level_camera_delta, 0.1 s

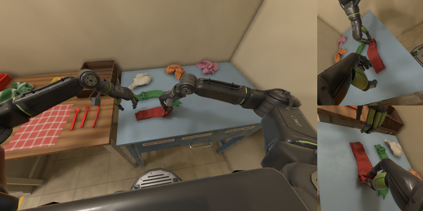R 46 496 358, 12 99 -11, -78 16 61, 0, tips 15 38 125, 22 51 126, 9 53 126, -13 47 122, -28 49 109. L -159 459 343, -1 100 -1, -96 -1 -28, 44, tips 15 -17 124, 21 -76 126, 4 -76 125, -13 -76 122, -28 -79 109. Base. Head -8 52. Camera 1374, 0 79 61, 100 0 0

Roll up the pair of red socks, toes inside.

R496497501495496493500t506543474i496473486m496487492r500500500l501501500 L500500500500500500501t499500500i500500500m500500500r500500500 B500500500
